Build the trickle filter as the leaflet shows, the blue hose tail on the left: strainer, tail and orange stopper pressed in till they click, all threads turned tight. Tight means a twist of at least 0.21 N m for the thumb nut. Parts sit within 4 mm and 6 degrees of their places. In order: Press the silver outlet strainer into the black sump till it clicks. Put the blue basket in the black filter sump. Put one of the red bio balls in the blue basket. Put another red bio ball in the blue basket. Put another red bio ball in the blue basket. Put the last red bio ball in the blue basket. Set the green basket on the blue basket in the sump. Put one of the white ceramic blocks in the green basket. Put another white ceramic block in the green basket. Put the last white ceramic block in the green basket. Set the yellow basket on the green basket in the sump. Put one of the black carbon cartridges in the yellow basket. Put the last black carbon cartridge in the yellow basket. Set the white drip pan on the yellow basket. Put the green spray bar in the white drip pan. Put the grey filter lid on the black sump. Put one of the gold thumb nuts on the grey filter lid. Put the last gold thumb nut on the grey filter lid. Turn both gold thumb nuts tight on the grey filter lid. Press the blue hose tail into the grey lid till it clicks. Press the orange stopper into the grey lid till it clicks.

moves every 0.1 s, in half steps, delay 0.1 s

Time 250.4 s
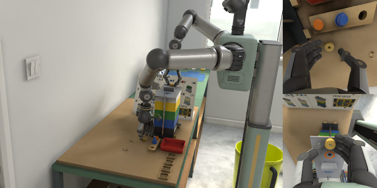C517 R557610679499600499599501483027t500478646i523522646m500523647r477519646e588512742 L517671617501600501448501415043t500532645i523470647m500471647r477470647e526554558

L502516501
hold
Lm500499500
hold
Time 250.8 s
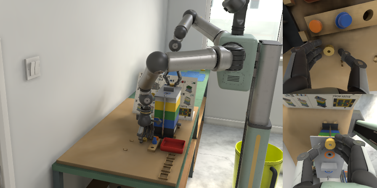C517 R557610679499600499599501483027t500478646i523522646m500523647r477519646e588512742 L517674617501600501448501415043t500532645i523470647m500471647r477470647e526556558

Lt500498500i500502500m500502500r500503500
Lt500495500i500505500m500505500r500506500
hold
Lt500495500i500505500m500506500r500506500
Lt500495500i500505500m500506500r500506500
Lt500495500i500505500
